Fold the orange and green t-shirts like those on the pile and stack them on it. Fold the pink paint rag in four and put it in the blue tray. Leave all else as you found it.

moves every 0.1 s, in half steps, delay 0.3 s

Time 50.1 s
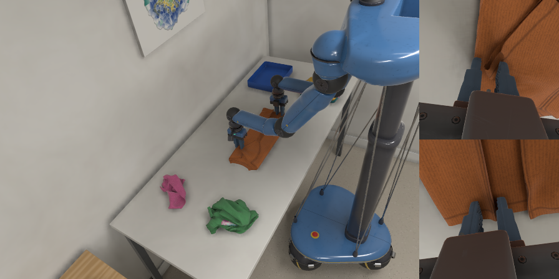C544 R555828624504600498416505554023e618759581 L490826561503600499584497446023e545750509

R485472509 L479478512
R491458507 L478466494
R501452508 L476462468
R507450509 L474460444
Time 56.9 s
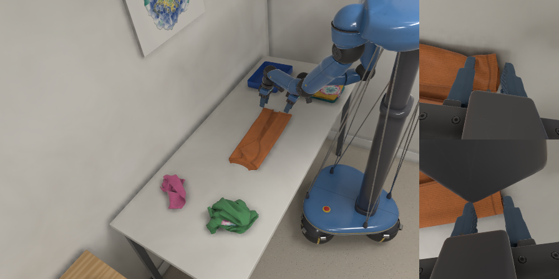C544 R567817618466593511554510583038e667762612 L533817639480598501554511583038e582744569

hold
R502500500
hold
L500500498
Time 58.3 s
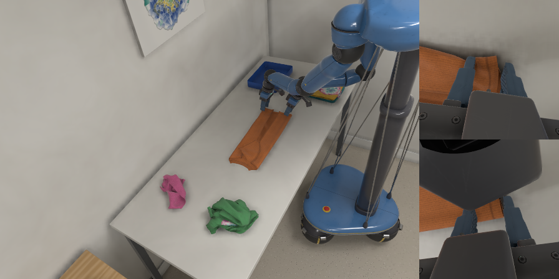C544 R567825618466593511554510583038e666762612 L534826638480598501554511583038e581743570

hold
hold
R498504496498500500462 L498506496500500500490
R495504492 L497506492500500500490
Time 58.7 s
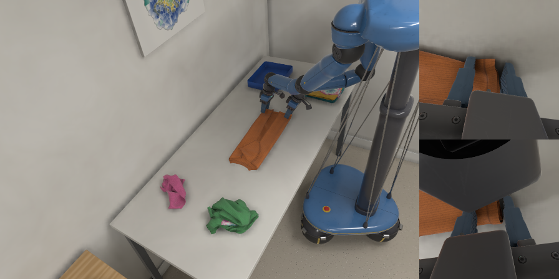C544 R567828618466593511554510584038e666762612 L534828638480598501554510583038e580742571

R493504489 L495506490500500500490
R491504487500500500500 L493506487500500498490
R495504492 L493506487500500498490
R496504494 L493506489498500500490
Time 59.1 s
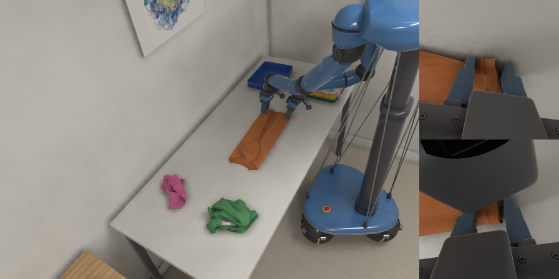C544 R567828618466593511554510583027e665762612 L534829637479598501554510583028e580743570

L496506494498500500490
L498506496500500500491
L498506496500498500491
L500506498500498498495
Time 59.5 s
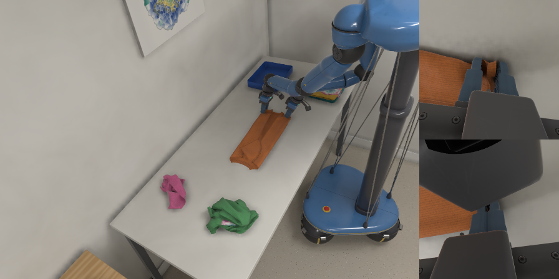C544 R565828616466593511554510584004e664762612 L533828636480598501554511583018e580743569

hold
hold
hold
R497474492502500500500 L494476494506500496500
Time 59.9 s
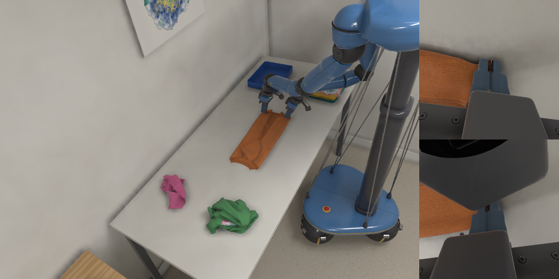C544 R565828616465593511554510584004e664762612 L533828635480598501554510584005e580743569

R493444485504500502500 L493446485515500491500
R489430481506502502500 L492430479517500489500
R488428477506502502500 L490426477517500491500
R486430475506500502500 L488430475517500489500
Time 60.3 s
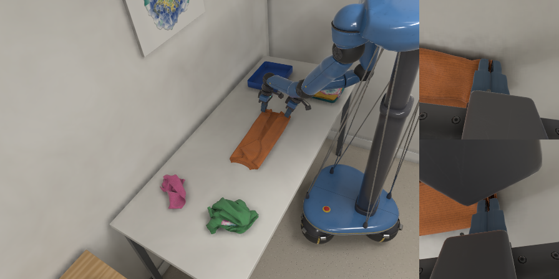C544 R564822614465593512554510584004e665762612 L532823634483598506554504584005e581748563

R486434473504500502500 L486432473515500489500
R484438469504500502500 L482436469515500489490
R481442464504500504500 L481440464515500489500
R479444460 L479444460515500491500
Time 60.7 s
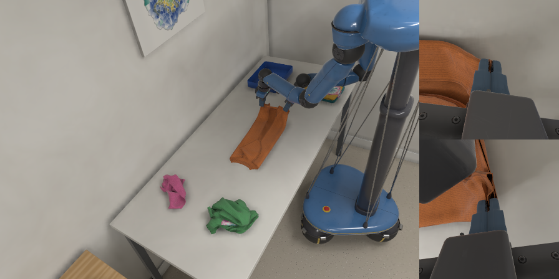C544 R562807609463591516554507584004e662762611 L529807629491598518554490584005e582752554

R481448460502500504500 L481450460513500493500
R488470475 L488468475508500495500
R497490492 L497490492
hold
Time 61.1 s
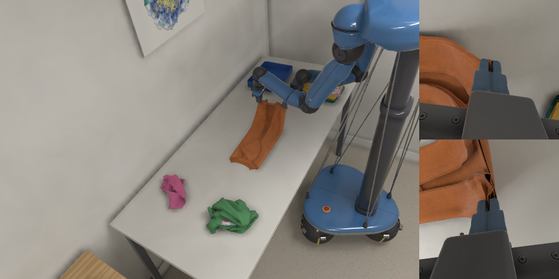C544 R557794601460590518554507584004e656762609 L525795621497596529553477582004e581754547

hold
hold
hold
hold
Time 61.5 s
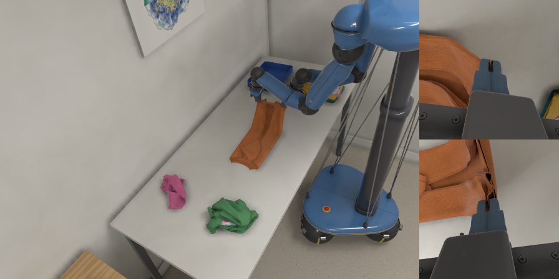C544 R557793600460590518554507584004e655762609 L524794620498595530552475582004e581754547

hold
hold
hold
hold
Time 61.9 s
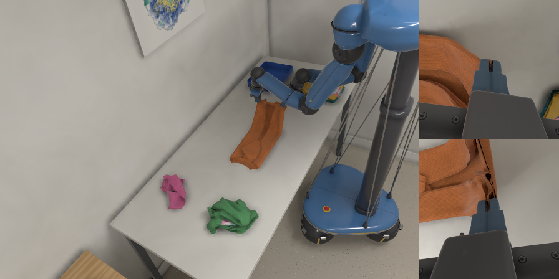C544 R557793599460590518554507584004e655762609 L524794619498595530552475582004e581754547

B500503500
B500510500
B500520500
B500530500
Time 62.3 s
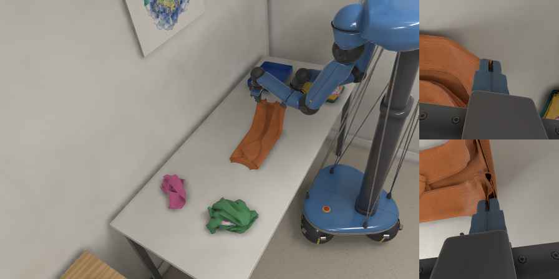C544 R557793599460590518554507584004e655762609 L524794619498596530552476582004e580754546

B499539500
B499545500
B499549501
B499552501
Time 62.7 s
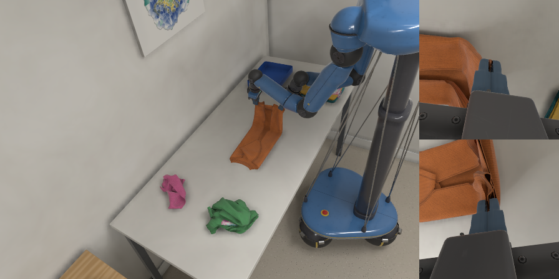C544 R551793590460590518554508584004e648762598 L518794609498596529552476582004e574754536

B499554500
B500554500
B500553500
B499549501
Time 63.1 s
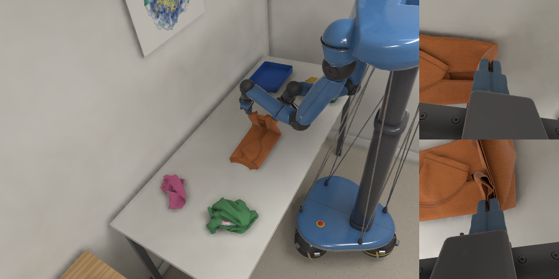C544 R538793569460590518554507584004e636762579 L506794589498595530552475582004e562754516

B499544501
B499537500
B500529500
B500520500
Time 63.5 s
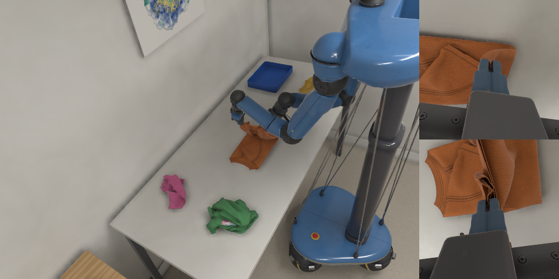C544 R526793549460590518554507584004e624762560 L494794569498595530552475582004e550754497

B500511500
hold
hold
hold
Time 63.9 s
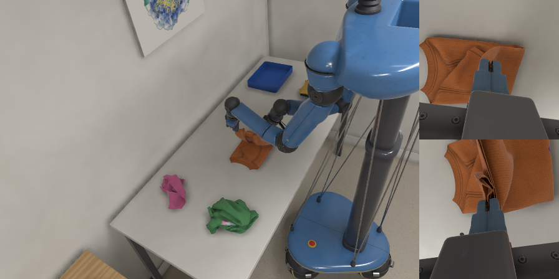C544 R521793541460590518554507584004e619762551 L489794561498595530552475582004e545754489

hold
hold
hold
B500500500
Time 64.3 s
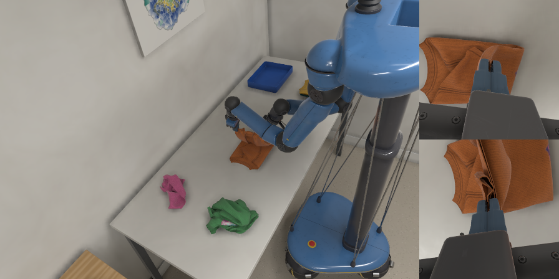C544 R522793542460590518554508584004e619762552 L489794562498596530552476582004e545754489

hold
hold
hold
hold
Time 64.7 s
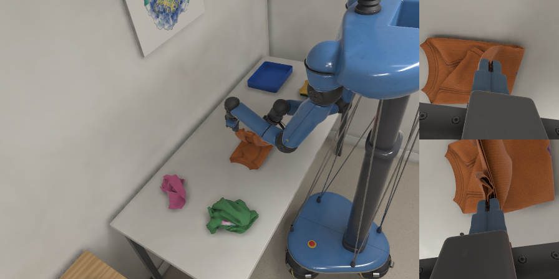C544 R521793542460590518554507584004e619762552 L489794561498595530552475582004e545754489

hold
R491526481 L491526481
R485554465 L484554467
R483562459502502498500 L483562463502502498500
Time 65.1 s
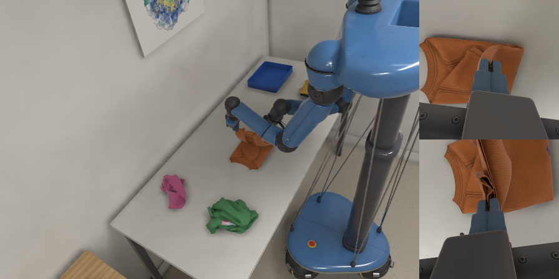C544 R522793542460590518554507584004e619762552 L489794562498595530552476582004e545754489

R483560461502502496500 L483560463502502494500
R485558465504500494500 L484558467505502488500
R488554471505498492500 L486554473507502486500
R490552475503498492500 L490550477505502490500
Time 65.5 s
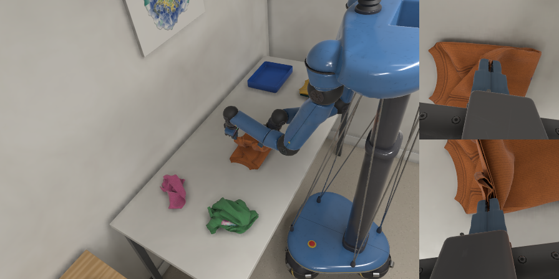C544 R518806534462590520555505583004e615761549 L485806554501595531552474581004e546756485

R492548477502500496500 L492548479503502492500
R494542479 L493544481
R493536483 L493536483
R497520490 L497520490
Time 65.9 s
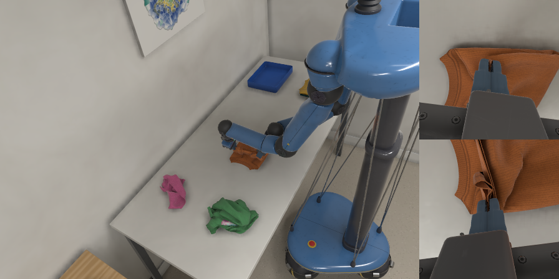C544 R515818528466591523555500584004e609760546 L483818549510594534551466579004e543755483

R500506498
hold
R502500500500500498500 L500500502
hold
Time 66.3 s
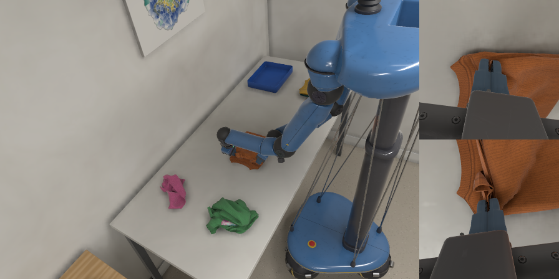C544 R514823526465591523555500584004e607759545 L482823546510594534551466579004e542755483

hold
hold
hold
R498498500
hold
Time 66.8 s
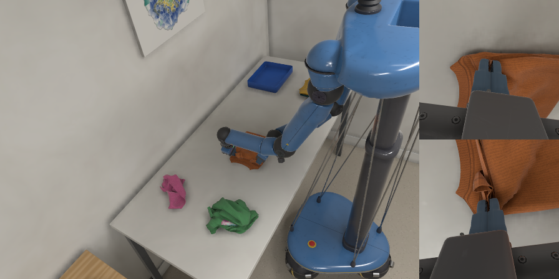C544 R514823526466591523555499584004e607759545 L482824546510594534551466579004e542755483

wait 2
R500500498500500500519 L500500500502500500519
hold
L500500500500500500500
hold
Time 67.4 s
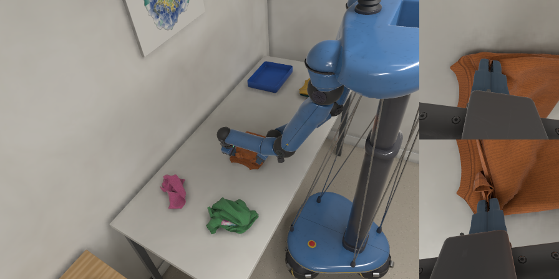C544 R514823526466591523555500584004e606759544 L482823546510594534551466579004e542755483

hold
hold
hold
hold
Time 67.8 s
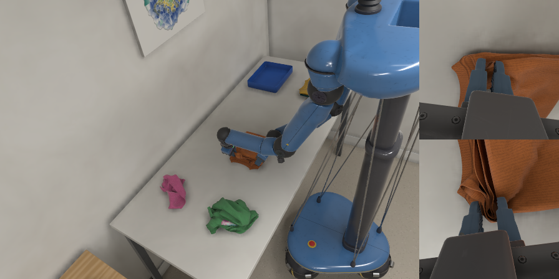C544 R514823525466591523555500584023e606759544 L482824546510593534551466579023e542755483

hold
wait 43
R500500500498500502500 L500500498
R496502496490500505500 L496502494506500496500
R491506491481500507500 L493504487515500491500
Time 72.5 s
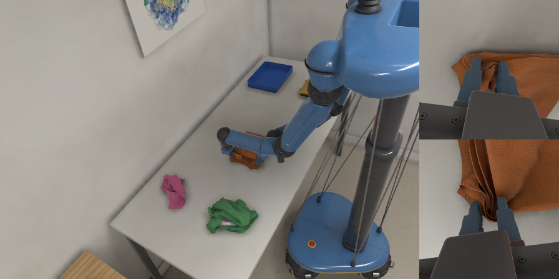C544 R514823525466591523555499584023e606759544 L482824546510593534551466579023e542755483

R489508487479500506500 L489504483515500491500
R487506483484500505500 L487504481511500493500
R486504479492500503500 L488504479
R484502477 L486502477502500498500
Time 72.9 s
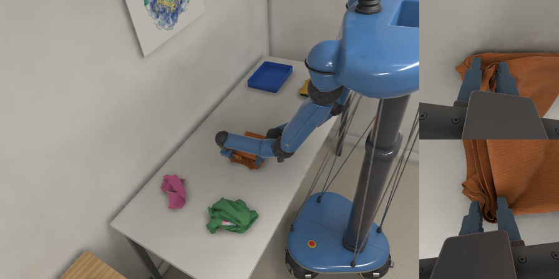C544 R512824524462592512554511583023e608759546 L480824544514590542549457576023e540755481

R486496479 L488496479
R487488483 L489488481
R493472489 L493474489
R500458500 L500460500
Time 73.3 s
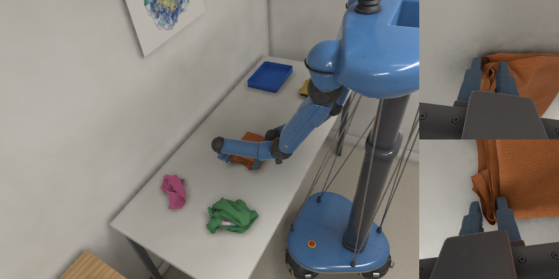C544 R509824519461592509554515583023e605758544 L477825539516588544548454575023e538754479

R514462523 L514462523494500506500
R530474550500498498500 L530472548489500509500
R541482567 L541480565487500511500
R545486574502500496500 L545486574487498513500
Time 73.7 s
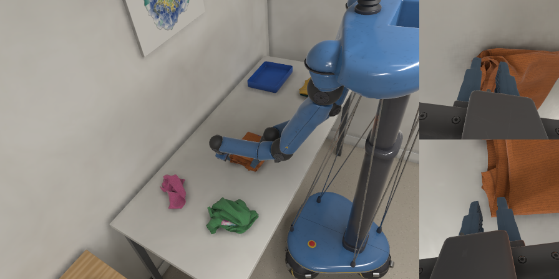C544 R509817520461592509554515583023e606759545 L477818540514589542549456575023e540755479

R544488576 L544488576487498513500
R545488574502500496500 L543486573485500513500
R545488574 L543486571485500515500
R545488574502500498500 L545486572487498513500
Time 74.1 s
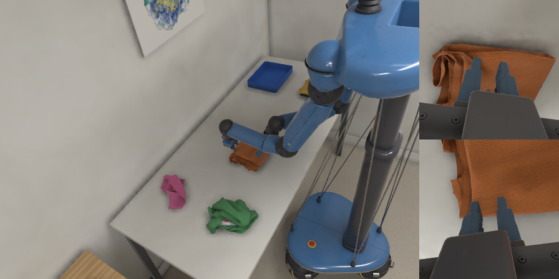C544 R519814536463592509554513583023e617761551 L487814555505594533552469580023e545756485

R544488576502500496500 L545486574487498513500
R543488571 L543486569487500513500
R527492546 L527490544491500509500
R509498515 L509496515
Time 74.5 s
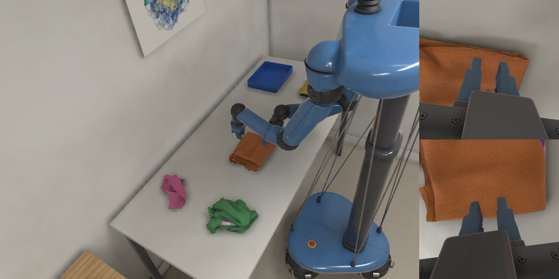C544 R529811552465593510554511583023e628762554 L497811572495597522554484583023e548753495

hold
hold
hold
R508512507498500498524 L509514509488500501524
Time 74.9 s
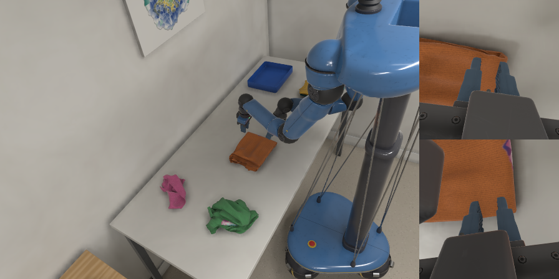C544 R532810558466593510554511583023e632762554 L500810578490598518554490584023e549752499

R515526513496500498500 L521530518476500502500
R517530517494500500500 L527534520472500502500
R517530515 L525532518472500502500
R513532511496500500500 L519532513478500502500
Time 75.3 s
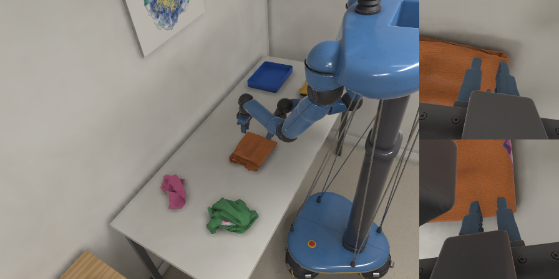C544 R534813559467594509554511583025e633762554 L502813579490599509554497584023e548749504

R510532507 L514532507486500503500
R504532502 L506532500492500501500
R502532500 L502532500
R500528500 L500528500
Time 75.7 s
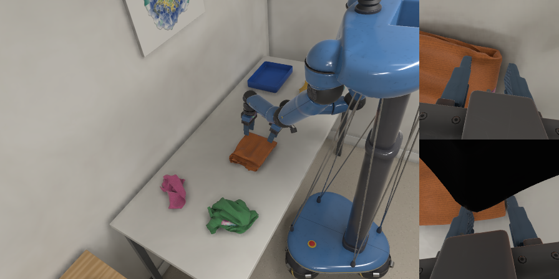C544 R537820562467594506554514583047e636762554 L507821582488599492554513583047e546740517

R500522500 L500522500
R500518500 L500518500
R500514500 L500514500
R500508500
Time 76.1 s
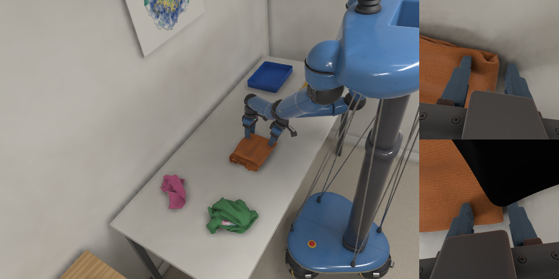C544 R537826562467594506554514583047e636762554 L507827582488599491554514583047e544736521

hold
hold
R498504498500500498460 L498506496500500498460
R496504494500500498460 L496506494500500498460
